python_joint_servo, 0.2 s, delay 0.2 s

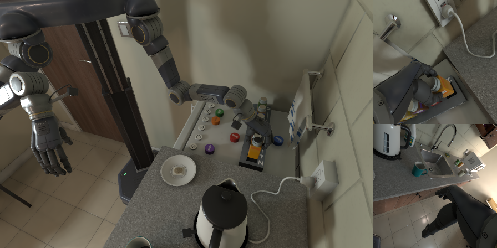R joints 52 63 -78 127 40 -98 59, 425 -158 302, 0 0 -100, 100 0 0, 96, tips 15 -12 123, 21 106 124, 4 106 125, -13 107 122, -28 104 102. L joints 40 29 -10 78 -8 -72 20, 507 511 142, 0 0 -100, -65 -76 0, 39, tips 15 -20 124, 24 -73 126, 7 -73 125, -10 -43 56, -22 -42 51. Torso joints 749. Base. Camera 910 113 791, -68 18 -71, 32 94 -7
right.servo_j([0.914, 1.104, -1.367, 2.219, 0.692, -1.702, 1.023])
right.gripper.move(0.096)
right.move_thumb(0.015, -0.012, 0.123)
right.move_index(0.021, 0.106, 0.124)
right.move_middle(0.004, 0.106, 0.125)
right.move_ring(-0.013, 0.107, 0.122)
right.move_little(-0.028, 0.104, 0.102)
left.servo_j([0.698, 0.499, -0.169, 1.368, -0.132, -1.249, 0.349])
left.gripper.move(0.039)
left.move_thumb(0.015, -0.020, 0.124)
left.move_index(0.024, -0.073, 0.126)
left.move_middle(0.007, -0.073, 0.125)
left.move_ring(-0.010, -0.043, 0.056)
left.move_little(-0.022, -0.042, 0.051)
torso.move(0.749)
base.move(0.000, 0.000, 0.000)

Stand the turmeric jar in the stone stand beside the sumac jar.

right.servo_j([0.914, 1.103, -1.367, 2.218, 0.692, -1.701, 1.022])
left.servo_j([0.699, 0.485, -0.167, 1.357, -0.133, -1.222, 0.350])
left.gripper.move(0.024)
left.move_thumb(0.017, -0.040, 0.119)
left.move_index(0.023, -0.062, 0.123)
left.move_middle(0.006, -0.063, 0.122)
left.move_ring(-0.010, -0.044, 0.056)
left.move_little(-0.021, -0.041, 0.052)
